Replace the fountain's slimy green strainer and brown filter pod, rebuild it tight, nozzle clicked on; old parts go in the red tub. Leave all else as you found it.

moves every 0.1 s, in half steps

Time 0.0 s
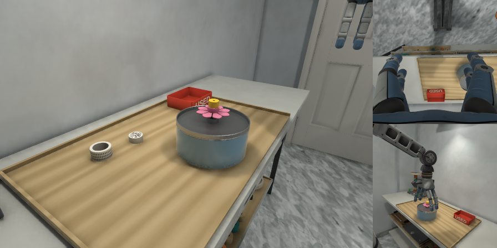C526 R606519409500600500444500417126t518426647i518574647m482574647r482426647e656424335

hold
B505500500
B518500500
B535500500
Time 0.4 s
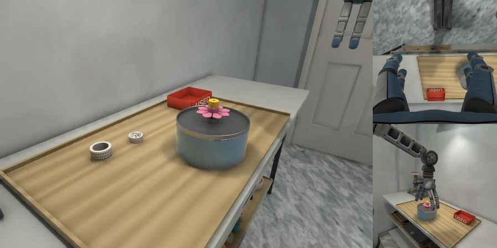C526 R603518411499600501444500417126t518426647i518574647m482574647r482426647e654424336

B548500500
B553500500
B549500500
B537500500
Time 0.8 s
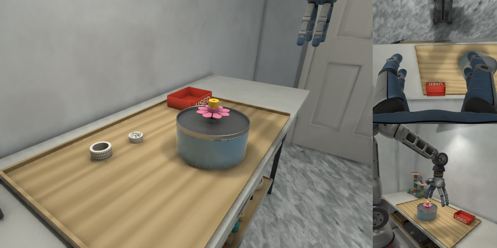C526 R586519423500600500444500417126t518426647i518574647m482574647r482426647e638424347

B518500500
hold
hold
hold
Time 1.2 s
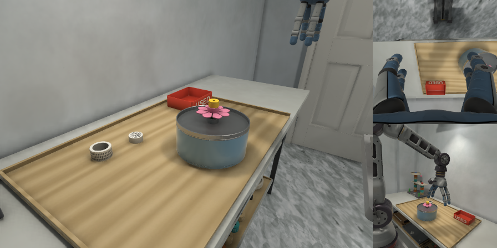C526 R584519424500600500444500417126t518426647i518574647m482574647r482426647e634424350

hold
hold
R496492498500498500500t500501500i500499500m500499500r500501500
R487486495500496500500t500504500i500496500m500496500r500504500
R466490485500494500500t500508500i500492500m500492500r500508500
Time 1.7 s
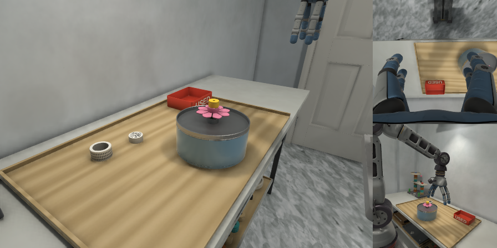C526 R583517423500600501445500416126t518428647i518572647m482572647r482428647e634424350

R443502475498492498500t500510500i500490500m500490500r500510500
R420514465498490498500t500510500i500490500m500490500r500510500
R406520459500490500500t500508500i500490500m500490500r500510500
R397524453500490502500t500506500i500490500m500490500r500511500
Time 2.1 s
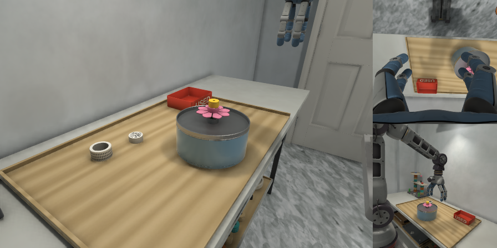C526 R571518418501600500450500413106t518439647i518561647m482561647r482439647e631424354

R397524453500492502500t500505500i500489500m500489500r500511500
R395524456500492502500t500506500i500489500m500489500r500511500
R397524453500490502500t500507500i500489500m500489500r500511500
R395524454498490502500t500508500i500489500m500489500r500511500
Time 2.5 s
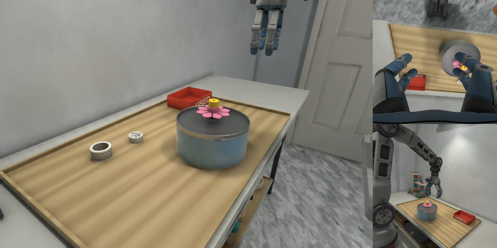C526 R548524407500600501456501410083t518448647i518547647m482547647r482454647e621424360

R395524454498490500500t500508500i500489500m500489500r500511500
R395524456500492500500t500508500i500489500m500489500r500511500
R397524455500492502500t500508500i500488500m500488500r500512500
R402526457498490502500t500508500i500489500m500489500r500510500
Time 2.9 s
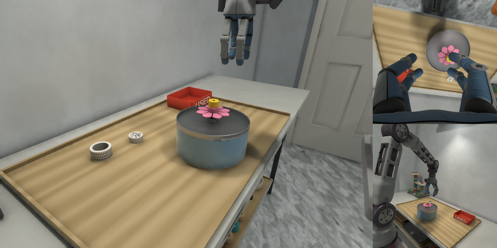C526 R527529398501600501462501408060t518458647i518534647m482534647r482466647e606427364

R410530460498490502500t500509500i500495500m500495500r500505500
R431540468500492502500t500510500i500496500m500496500r500504500
R456546480t500511500
R479544490t500503499i500493498m500493498r500507498
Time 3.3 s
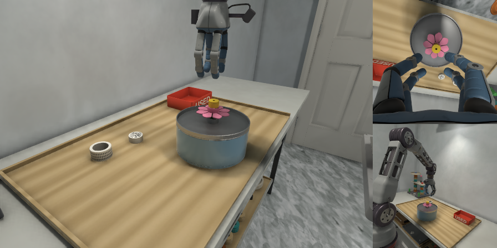C526 R512536391500600500467500406042t518469647i518527647m482527647r482473647e593432366

R494534497t500501500i500499500m500499500r500501500
R500520500t500501500
R502510502500498500500t500503500
hold
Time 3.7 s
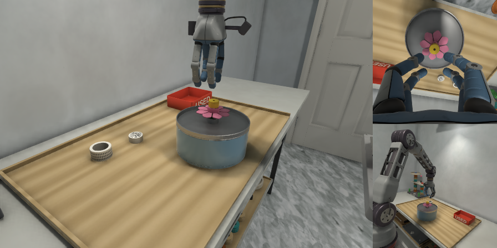C526 R512541390500600500467500405038t518472647i518526647m482526647r482474647e591433366

R500502500i500501500m500501500r500499500
hold
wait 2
R500512500
R500526500
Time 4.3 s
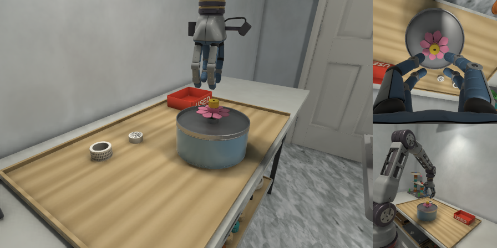C526 R512542390500600500468500405037t518473647i518527647m482527647r482474647e590433367

R500548500
R502560500t500502500i500497500m500497500r500503500
R502556500t500505500i500494500m500494500r500506500
R500538500t500508500i500491500m500491500r500509500
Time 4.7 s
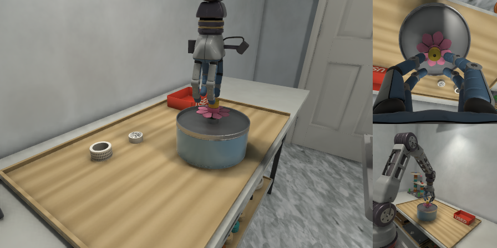C526 R512553390500600500468500405033t518475647i518524647m482524647r482476647e585435368

R500520500t500510500i500489500m500489500r500511500
Rt500510500i500494500m500494500r500506500
Rt500499499i500499499m500494499r500506499
Rt500509496i500485494m500488495r500512495
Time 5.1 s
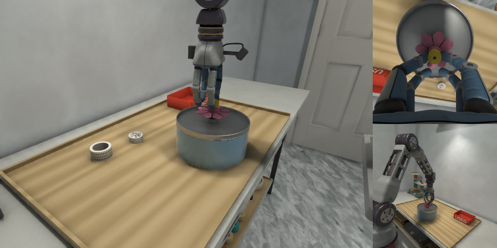C526 R512555391500600500468500405024t518481648i518520648m482515647r482485647e584436368

Rt500525487i500462479m500467481r500533481
Rt500539477i500448462m500455464r500545464
Rt500542473i500446456m500459463r500541463
Ri500446456
Rm500460465r500540465
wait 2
R500492500
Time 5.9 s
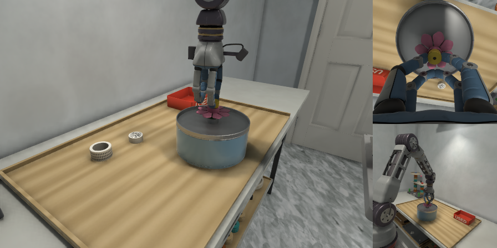C526 R512555390500600500468500405019t518482646i518518646m482505642r482496642e584436368

R500486500
R500478500
R500472500
R500472500
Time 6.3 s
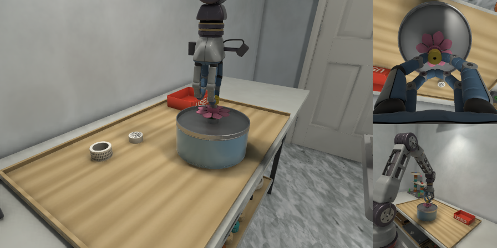C526 R512552390500600500468500405019t518482646i518518646m482505642r482496642e586435368

R500482500
R500490500
R500496500
hold
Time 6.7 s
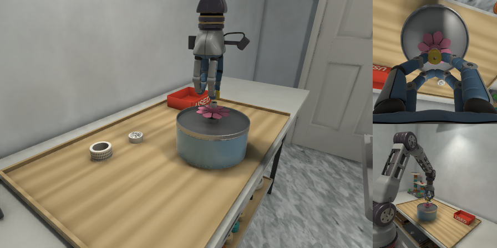C526 R512549390500600500468500405019t518482646i518518646m482505642r482496642e587434367

hold
R498488498t500536478i500450464m500464472r500535472
R496476496t500531484i500456473m500471480r500529480
R485474485500504500500t500525488i500463480m500477487r500522487
R469486475498506500500t500521491i500468484m500482490r500518490
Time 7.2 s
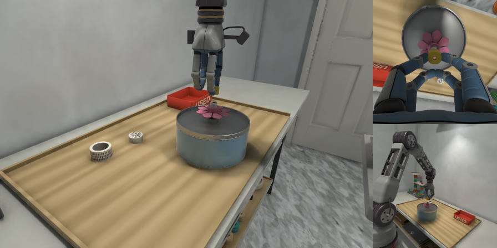C526 R511545389500600500467500406020t518482646i518518647m482505642r482495642e588434367

R450508457500508500500t500519492i500471486m500485492r500515492
R434528444500510500500t500518493i500473488m500487493r500513493
R423544431500512500500t500517493i500475489m500488494r500512494
R421546429500514500500t500516494i500476490m500489495r500511495
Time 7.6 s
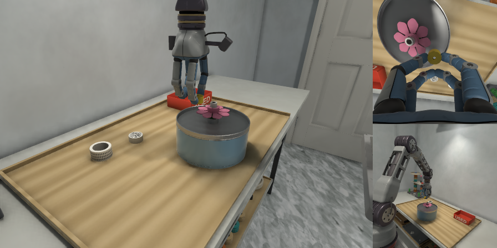C526 R498550379500600500461500408021t518481646i518518647m482505643r482495643e578439364

R421548429500512500500i500477490m500490495r500510495
R421550431500512502500t500515494i500478491r500509495
R423558433498512502500m500491496r500509496
R430566438498512502500i500479492
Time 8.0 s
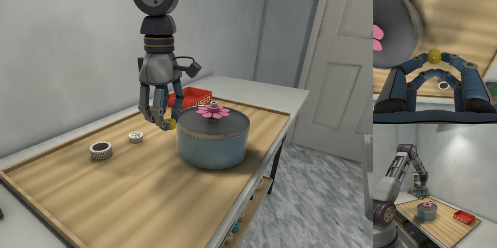C526 R485558366500600500454501411021t518481647i518518647m482506643r482494643e563449359

R447578453500512500500t500515495r500509496
R465588469500512500500m500492496
R483596486500510502500r500508496
R496596496500508502500
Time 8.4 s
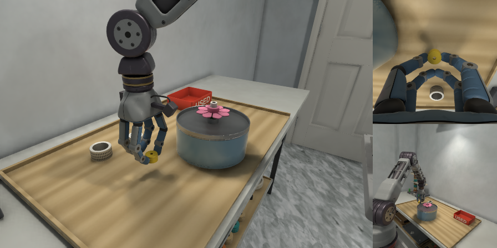C526 R475577357501600500446500416021t518481647i518518647m482506643r482494643e551460356

R502574500
R500548502t500511496i500484494m500494497r500506497
R500522500t500504499i500494498m500498499r500502499
R500510500t500499500i500501500m500501500r500499500
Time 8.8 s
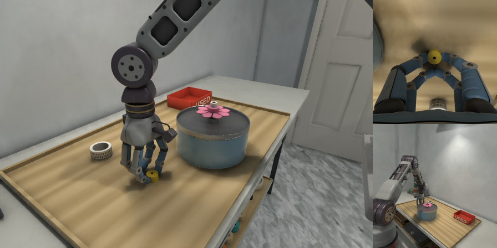C526 R474589357500600500444500417022t518481647i518519647m482506643r482494643e547466356

hold
Rt500499500m500501500r500499500
R500500500t500499500i500501500m500501500r500499500
Rt500497500i500503500m500503500r500497500
Rt500493499i500506499m500510501r500490501
Rt500493499i500507499m500515502r500485502
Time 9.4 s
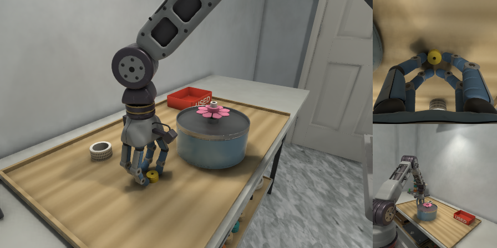C526 R475589357500600500444500417029t518477647i518522647m482509643r482491643e547466356

Rt500496500i500504500m500514503r500486503
R500498500t500501500m500510502r500490502
R500490500t500502500m500506501
R500476500t500501500i500499500m500500501r500500501
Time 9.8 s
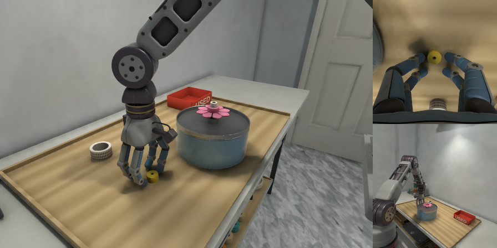C526 R475588357500600500444500417038t518473647i518527647m482525646r482475646e547465356

R502452504t500504500i500496499
R507428507t500503499i500495498m500496499r500504499
R522414518t500501500i500499500m500499500r500501500
R539410528t500501500i500499500m500498499r500502499
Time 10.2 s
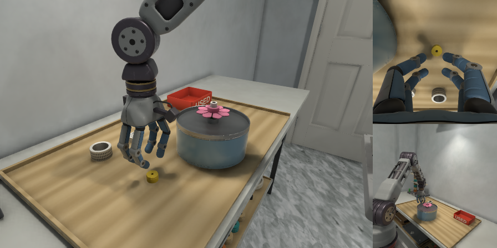C526 R476575359500600500444500417031t518476646i518523646m482522646r482478646e553458356

R556416541t500505499i500494499m500492498r500508498
R565426548t500501500i500499500m500501500r500499500
R569434552m500502501r500498501
R571436554
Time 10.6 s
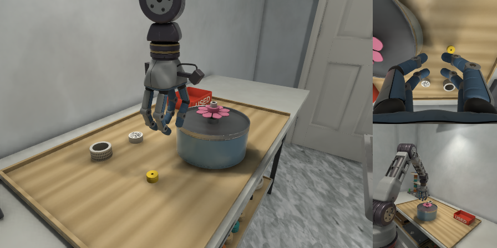C526 R489560368500600500444500417028t518478646i518522646m482521646r482479646e567445360

R574438555
R574438555
R574442555
R573444553
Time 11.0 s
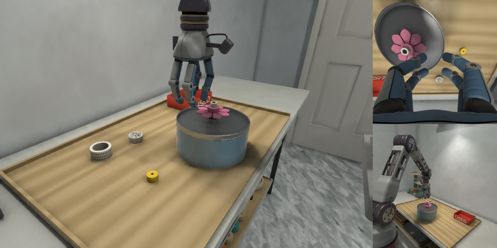C526 R501549378499600500444500417030t518477646i518523646m482523647r482478647e583436364

R565462548
R554482541
R539512530
R526534520
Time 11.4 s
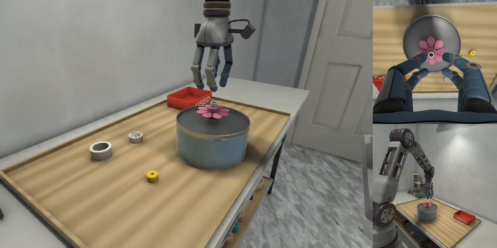C526 R515543388500600500444500417030t518477646i518523646m482523647r482478647e593432365

R511544509
R504538504
R500522500
hold
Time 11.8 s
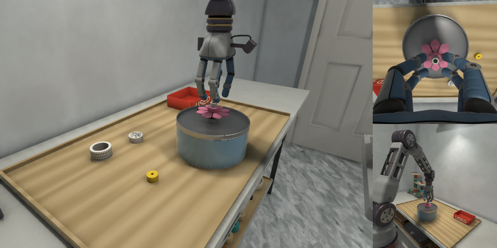C526 R516550389500600500444500417030t518477646i518523646m482523647r482478647e590433367

hold
R500500500
hold
R500506500
R500520500498500500500
R500534500t500502500i500498500m500497500r500503500
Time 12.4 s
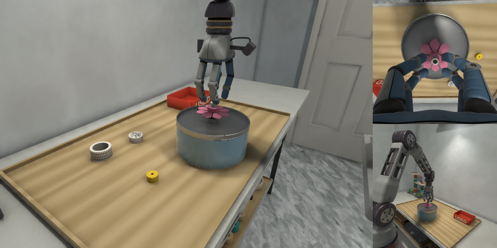C526 R516551389500600500444500417030t518477646i518523646m482523647r482478647e589434367

R500540500t500504500i500496500m500495500r500505500
R500532498t500504500m500495500r500505500
R500518500t500504501i500496501m500495500r500505500
R500506500t500504501i500496501m500495500r500505500
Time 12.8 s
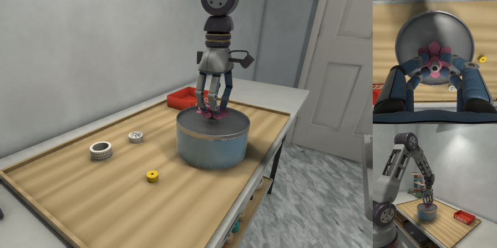C526 R516558389500600499444500417022t518481646i518519646m482518647r482482647e585435368

Rt500505500i500496500m500495500r500505500
Rt500506500i500494500m500495500r500505500
Rt500506500i500494500m500495500r500505500
Rt500506500i500495500m500497500r500506500
